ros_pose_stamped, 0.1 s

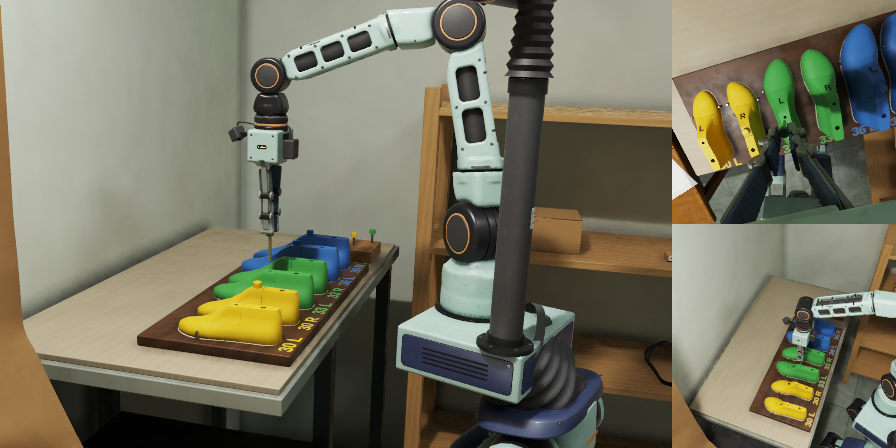R 418 121 195, 0 -1 -100, 33 -94 1, 14. Base. Camera -472 1195 507, 55 -81 -22, -82 -57 3
pose: {position: {x: 0.4176, y: 0.1215, z: 0.1952}, orientation: {x: 0.986, y: 0.170, z: 0.001, w: 0.003}}
gripper: {position: 0.0138}
base: {forward: 0.0000, left: 0.0000, turn_left: 0.000}

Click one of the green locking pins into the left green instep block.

pose: {position: {x: 0.4176, y: 0.1205, z: 0.1922}, orientation: {x: 0.986, y: 0.170, z: 0.004, w: 0.001}}
gripper: {position: 0.0002}
base: {forward: 0.0000, left: -0.0001, turn_left: 0.000}
